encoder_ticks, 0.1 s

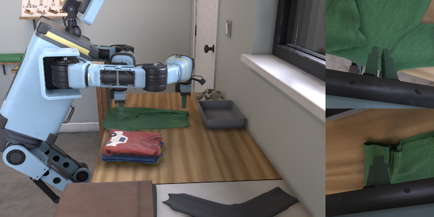R joints 117 25 -91 75 -89 84 -114, 608 -135 59, 1 7 -100, -28 -96 -7, 0. L joints 116 -15 -92 97 -93 98 -83, 299 -129 64, 3 15 -99, -26 -95 -15, 8. Torso joints 367. Base. Camera 37 -1469 602, 30 88 -36, 94 -33 0
3383,2332,1010,2901,1030,2999,752,0,3363,1872,1003,3153,995,3168,1108,8,367,0,0,2048

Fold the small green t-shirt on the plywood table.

3381,2296,1000,2860,1024,3010,749,0,3363,1872,1003,3153,995,3168,1108,9,367,0,0,2048
